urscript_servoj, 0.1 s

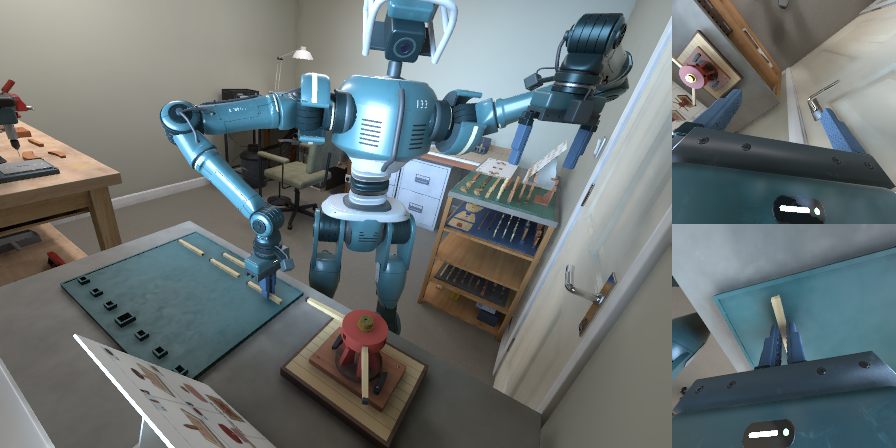R joints 72 72 -118 121 -122 56 12, 290 -311 25, 0 1 -100, 76 -66 -1, 9. L joints 133 49 -106 105 -59 99 -125, 398 220 448, 0 0 -100, 0 100 0, 110. Torso joints 498. Base. Camera 943 -261 575, -88 15 -46, 11 99 10
servoj([1.2502, 1.2492, -2.0525, 2.1087, -2.1312, 0.9731, 0.2018]) # right
rq_move(235) # right
servoj([2.3162, 0.8530, -1.8512, 1.8322, -1.0334, 1.7337, -2.1865]) # left
rq_move(0) # left
set_torso([0.498])
set_base([0.000, 0.000, 0.0000])

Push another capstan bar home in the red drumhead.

servoj([1.2648, 1.2493, -2.0344, 2.1442, -2.1214, 1.0118, 0.2507]) # right
rq_move(255) # right
servoj([2.3163, 0.8541, -1.8513, 1.8327, -1.0335, 1.7338, -2.1868]) # left
